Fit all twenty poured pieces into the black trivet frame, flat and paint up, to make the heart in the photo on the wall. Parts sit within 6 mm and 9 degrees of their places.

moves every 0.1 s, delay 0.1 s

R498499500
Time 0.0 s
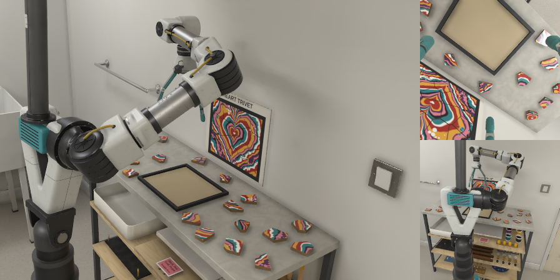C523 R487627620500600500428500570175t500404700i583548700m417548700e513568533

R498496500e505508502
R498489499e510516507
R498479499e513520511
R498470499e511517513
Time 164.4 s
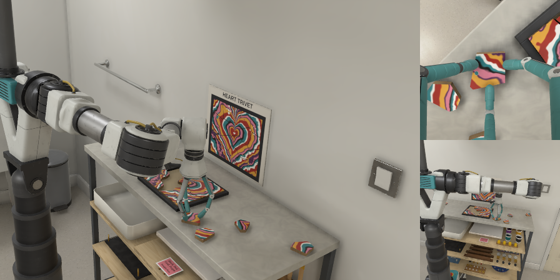C523 R499691554500600500557500582042t500473699i524515700m476513700e471598469

R498478507500502500500e501501500
R496479524500507500500e512501513
R493485542500513500500
R490492564500520500500
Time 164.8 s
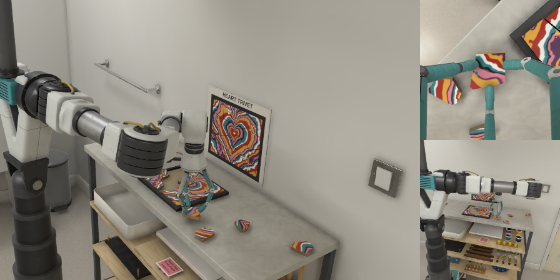C523 R499685556500600500559500581042t500473699i524515700m476513700e471598470

R489496579500524500500
R487497588500527500500e549506575
R486498592500528500500e545504582
R486498593501529500500e538502586
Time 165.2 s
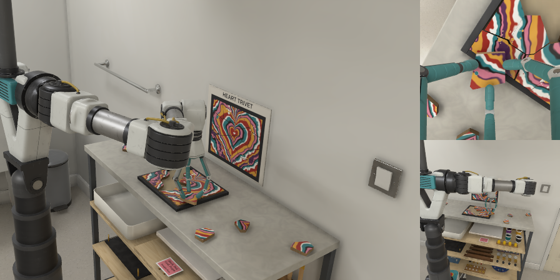C523 R496684582500600499578501562042t500473699i523515700m476513700e489601495

R485498593501530500500
R485499593501530499500
R485499592501529499500
R486502587501528499500
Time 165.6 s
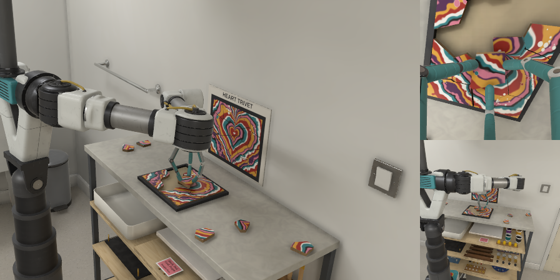C523 R493684607499600499592501538042t500473699i523515700m476513700e497601517

R487503579501525500500e503504575
R490503560501519500500e499504557
R493502540501513500500e498503537
Re499501516
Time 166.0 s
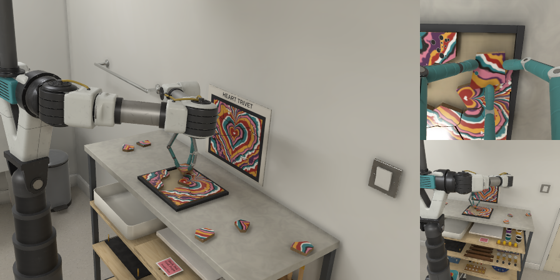C523 R489685633500600499599501511042t500473699i523515700m476513700e500603543

R497500508
R499499502501501499500
hold
R498498500
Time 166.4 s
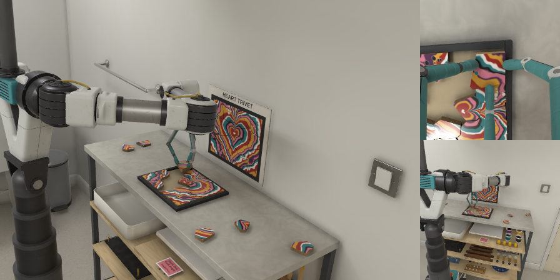C523 R489685638500600500600500505042t500473699i523515700m476513700e499603547

hold
hold
R499499500500499500500
R499500499500498500500
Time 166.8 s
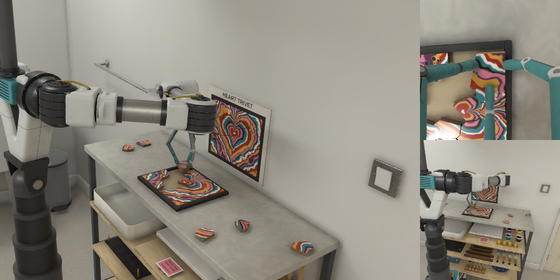C523 R489685638500600500600500505042t500473699i523515700m476513700e499603547

R499502499500497500500
R498503499
R498504500
R498504500
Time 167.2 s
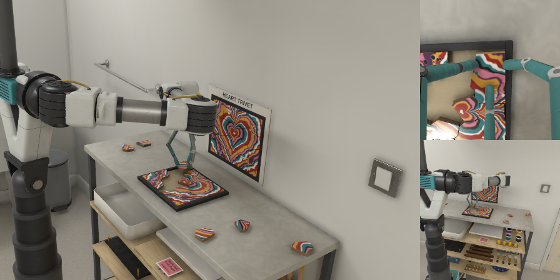C523 R489686638500600500600500507042t500473699i523515700m476513700e499604547

R499505500
R499505500
R499505501
R500503502
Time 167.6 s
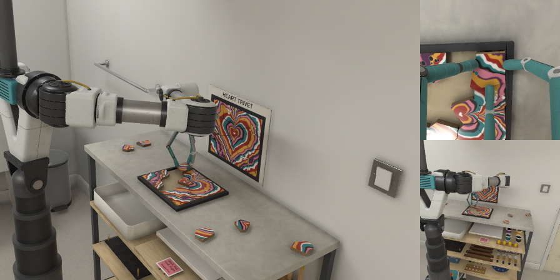C523 R489688638500600500600500508042t500473699i523515700m476513700e499604547

R500502502
hold
hold
hold
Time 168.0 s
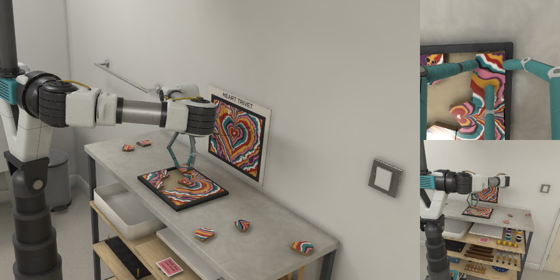C523 R489689639500600500600500508042t500473699i523515700m476513700e499605548

Ri488491496
Rt500507498i491493497m509495497
Rt500500499i498497499m502499499
Rt500496500i503500500m497502500
Rt500496501i504501500m496503500
Rt500496501
R498498500t500499500
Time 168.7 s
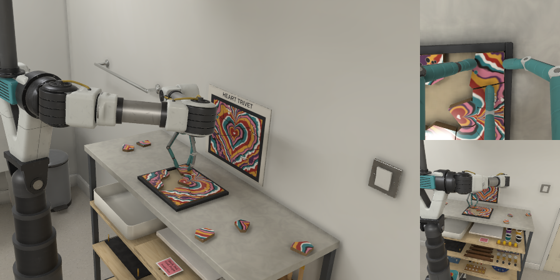C523 R489689639500600500600500508047t500470699i525515700m474515700e499605548

R498497500
R499495499
R501492495
R505490488500499500500
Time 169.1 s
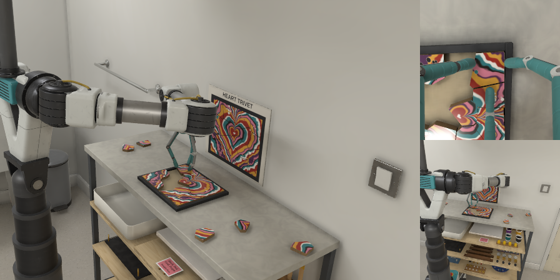C523 R489688639500600500600500508050t500469700i527516700m473516700e499605548

R515490471500497500500
R526492453500496500500
R536495436500494500500
R541497425500493500500e495493427
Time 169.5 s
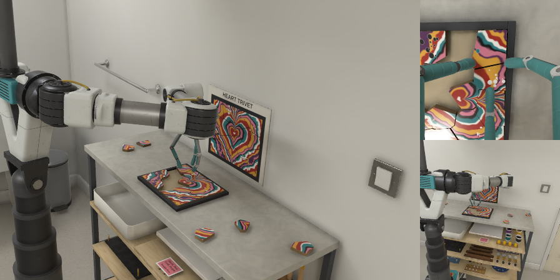C523 R494686629500600501599500511050t500469700i527516700m473516700e500604540

R544498420499492500500
R545498419499492500500
R544499419499492500500
R545498419500493500500
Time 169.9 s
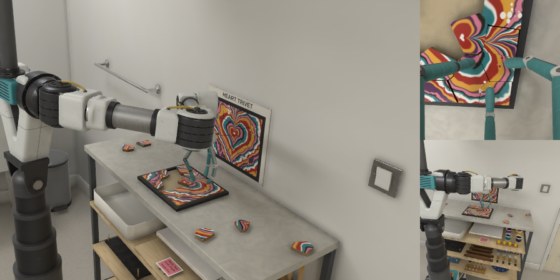C523 R508686605500600501598500519050t500469700i527516700m473516700e497602516

R545499418499493500500
R545499418499493500500
R545499418499492500500
R545498419500492499500
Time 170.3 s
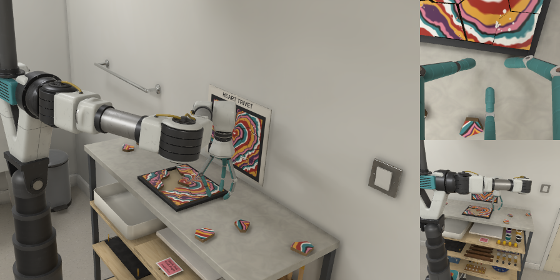C523 R523686579499600500596501527050t500469700i527516700m473516700e490601496

R542498422500493499500
R538498429499493499500
R528498447499495500500
R519498465
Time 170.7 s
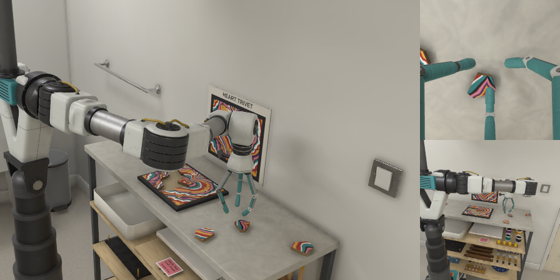C523 R536686555500600501594500534050t500469700i527516700m473516700e482600482

R509499482
R503499492499499499500
hold
hold
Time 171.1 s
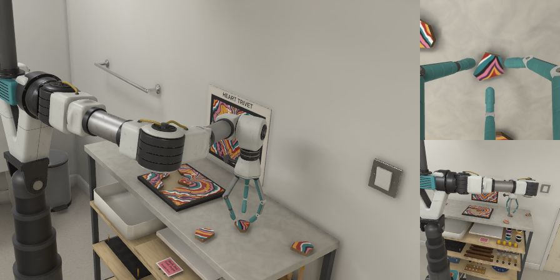C523 R540686548499600500593500536050t500469700i527516700m473516700e479599479

hold
R499501500t500502500i498499500m502499500
R499504501t500504499i494497499m506497499
R500508501t500502500i499499500m502499500
R500511501
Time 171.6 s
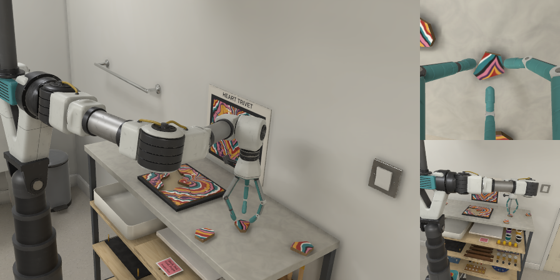C523 R540686548500600500593500537045t500471699i525515699m475515699e479600479

R499512501
R499511501
R498508500
R499505500
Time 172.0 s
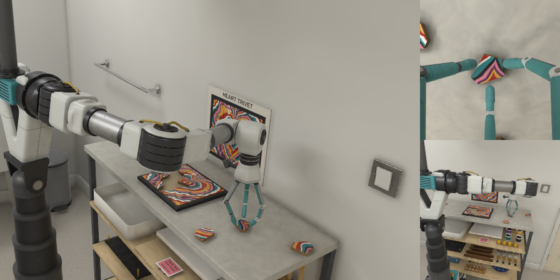C523 R540690548500600500593500537045t500471699i525515700m475515699e480600480

hold
hold
hold
hold
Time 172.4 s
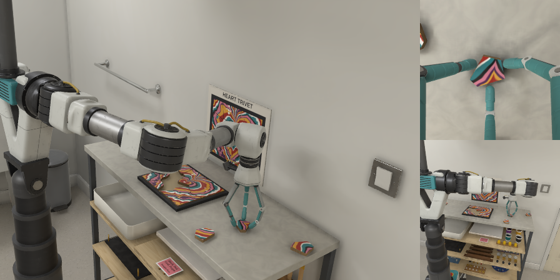C523 R541692548500600500593500537045t500471699i526515700m475515699e480600480

Rt500506500i495497500m505497500
Rt500511500i490494500m510494500
Rt500512500i489494500m510494500
Rt500502499i498499499m502499499
Rt500507498i491495497m509495497
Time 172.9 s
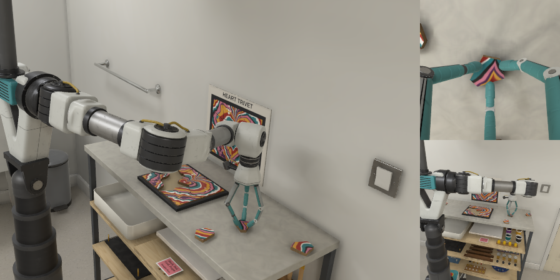C523 R541691548500600500593500537030t500480700i519511700m481511700e480600480

Rt500509497i488492496m513492496
Rt500511497i486492496m514492496
R498499500
R498498500
R498496500
R498494500
R498491500
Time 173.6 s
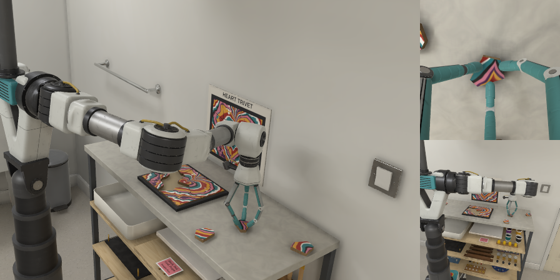C523 R540691548500600500593500537030t500480699i519511700m482511700e480600480

R498486501500499500500
R496480502500498500500
R488478509500493500500
R476482521500485500500
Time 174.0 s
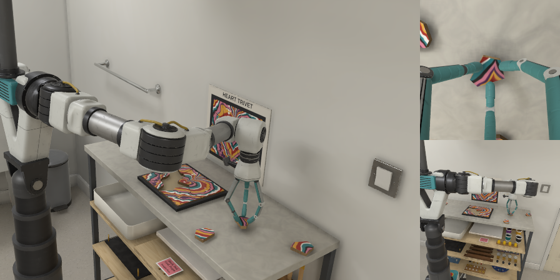C523 R540687548500600500593500538030t500480699i519511700m482511700e480600480

R463488535500475500500
R451493548500466500500e509499511
R443496556500460500500e512500516
R438497560500457500500e515500521
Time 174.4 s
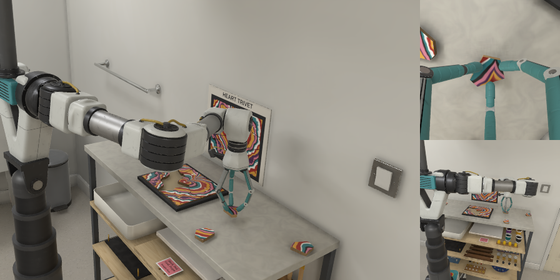C523 R527684562500600500576500566030t500480699i519511700m482511700e482599482

R436499560500456500500e517502526
R436499561500456500500e520502533
R436499561500456501500
R436499561500455501500
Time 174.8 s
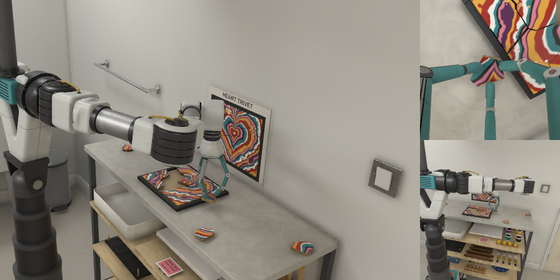C523 R510684579501600500542500591030t500480699i519511700m482511700e486600489

R438501559500457501500
R441503556501459500500
R450504546501466500500e515504543
R463503532501476500500
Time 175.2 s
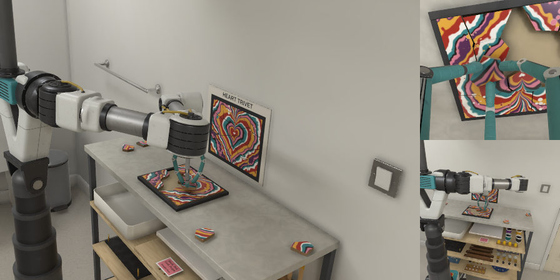C523 R491684598501600500496500600030t500480699i519511700m482511700e494602505

R478501519501486500500
hold
R495500503
hold
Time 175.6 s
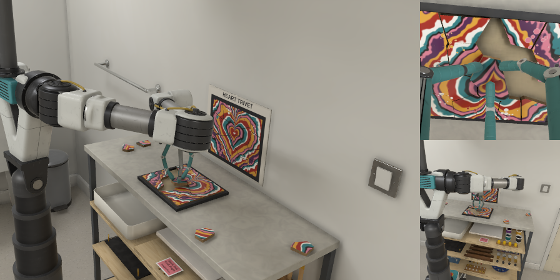C523 R484685604501600501480500598030t500480699i519511700m482511700e497602514

hold
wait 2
R499499501
R500500501499501500500
R500502502
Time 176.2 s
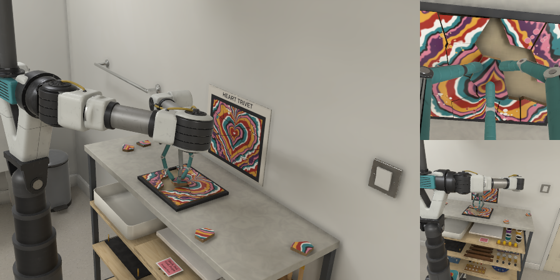C523 R484685604500600501480499598030t500480699i519511700m482511700e497602514

R499503501
R499504501
R498504500
R499505500
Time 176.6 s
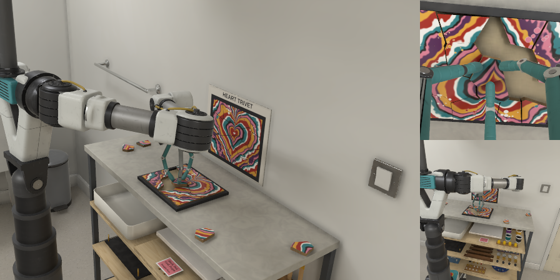C523 R485687605500600500481500598030t500480699i519511700m482511700e497603515

R499505500
R501504500
R502503500
R502502500
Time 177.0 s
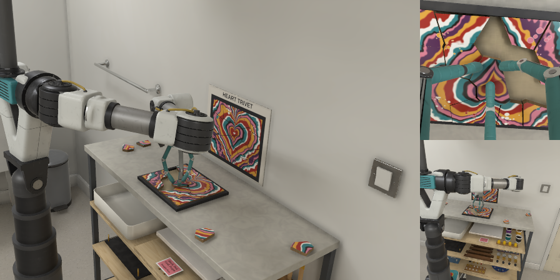C523 R485688605500600500480500598030t500480699i519511700m482511700e497603515

hold
hold
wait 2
Rt500504498i493495497m507495497
Rt500492500i504502499m495502499
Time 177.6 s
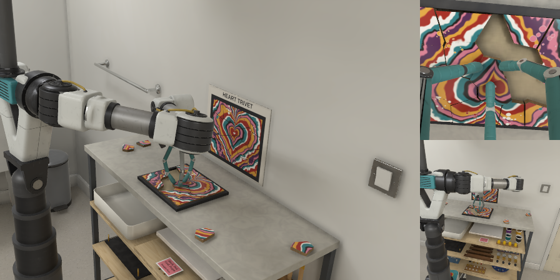C523 R486689605500600500480500598030t500480699i519511700m482511700e497604515

Rt500484501i512507500m487507500
Rt500484501i514508501m485508501
Rm491505500
Rm497502500
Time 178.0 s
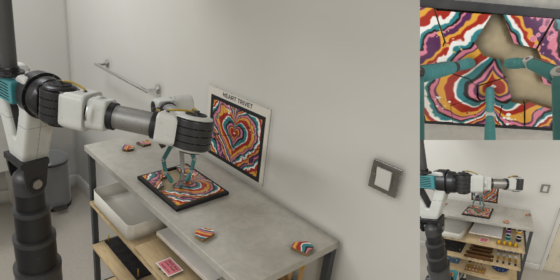C523 R486689605500600500480500598055t500465700i529517700m471517700e497604515

hold
hold
R498497500
R498495500
R495492504500501500500
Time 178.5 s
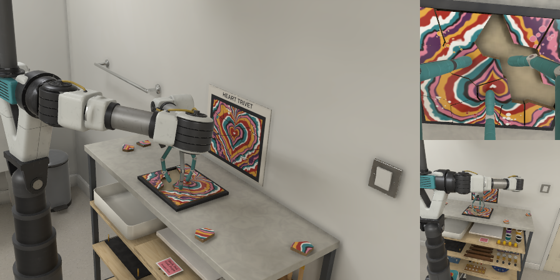C523 R486689605500600500480500598062t500463700i532519700m468519700e497604515

R491489510500502500500
R479489526500505500500
R467491543500508500500
R454494558500511500500e508502567
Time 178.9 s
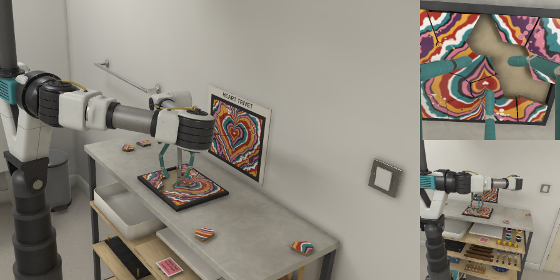C523 R482686609500600500483500599062t500462700i532519700m468519700e497603518

R447497568500513500500e505504579
R443498572500515500500e499504587
R442498574500515500500e493507587
R441498574501515500500e486508586
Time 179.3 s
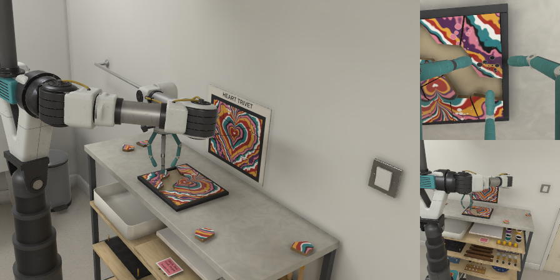C523 R467686630500600499498501600062t500462700i532519700m468519700e500604542

R441498574501515500500e479506586
R441499574501515500500e473506583
R441499574501515500500e466506582
R441499574501515500500e460505579
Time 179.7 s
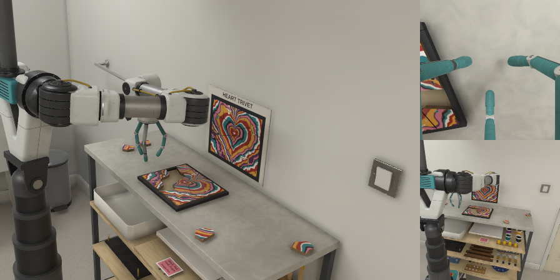C523 R449685654500600499514501599062t500462700i532519700m468519700e494606571

R441499573501515500500
R444498569501514500500
R449498563501512500500
R461498547501509500500
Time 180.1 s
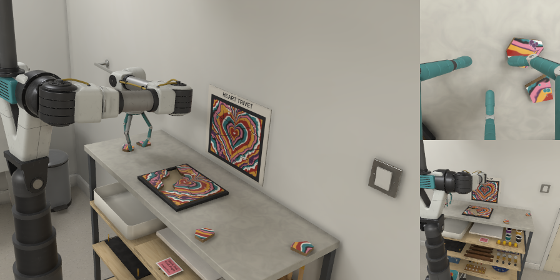C523 R432685677500600499530501595062t500462700i532519700m468519700e481608596

R474499531502506500500
R486499516
hold
R497499502501501500500
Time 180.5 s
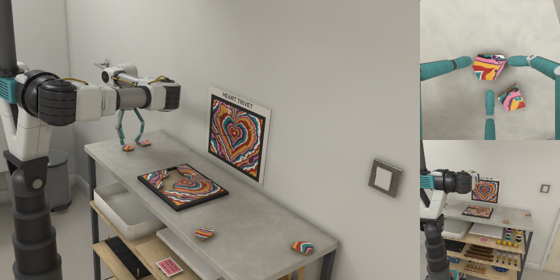C523 R424685687500600500536500593062t500462700i532519700m468519700e470608607

hold
hold
hold
R500502499
R500506498499499500500
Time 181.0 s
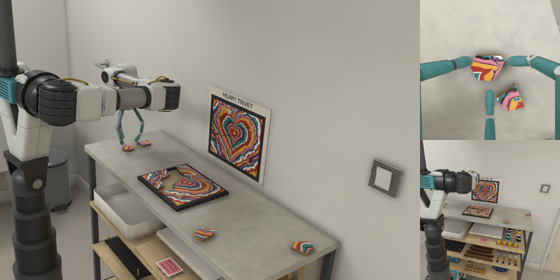C523 R423685687500600501537500593062t500462700i532519700m468519700e470609608

R501510498
R500513498
R500513499
R499513499e499504500
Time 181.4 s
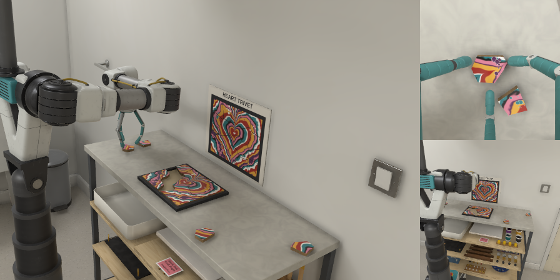C523 R424689687500600500536501593062t500462700i532519700m468519700e470610607

R499510500
R498507500
hold
hold
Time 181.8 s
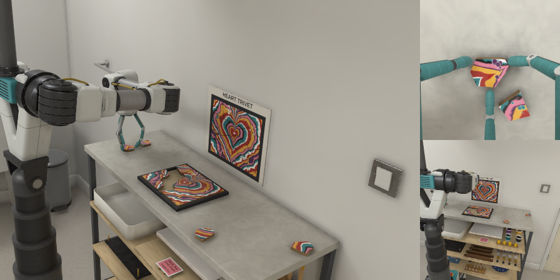C523 R424692687500600500536501593062t500462700i532519700m468519700e470611607

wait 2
R499499500t500506500i495497500m505497500
Rt500511500i490494500m510494500
Rt500512500i489494500m510494500
Rt500501499i498498499m502499499
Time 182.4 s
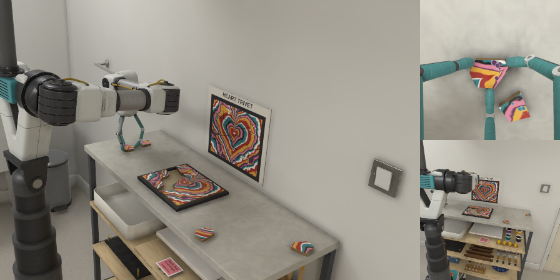C523 R424692687500600500536500593053t500467700i529517700m471517700e470611607

Rt500505498i492495497m507496497
Rt500504498i492495497m508496497
Rt500509499i489494498m511494498
R499499499t500508499i488494498m512494498
R499498499t500509498i488493497
R499498500m512493497
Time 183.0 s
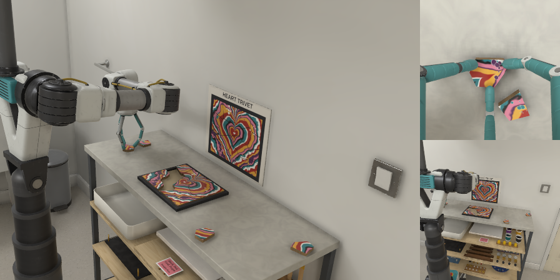C523 R424691687500600500536500593044t500473699i525514699m475514699e470611607

R499495500
R498492500
R499486499
R500480497500499500500
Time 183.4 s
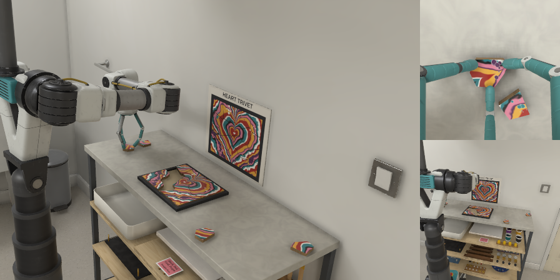C523 R424691687500600500536500593044t500473699i525514699m475515699e470611607

R505478489500494500500
R513482475500487500500
R523489458500479500500
R532494443500473500500e542494450
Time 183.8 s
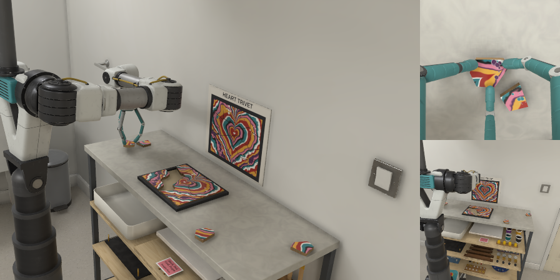C523 R426685684500600500531500595044t500473699i525514699m475515699e473608605

R537497434500468500500e545494440
R539498429500465500500e543494434
R540499427499464499500e540493429
R540499427499464499500
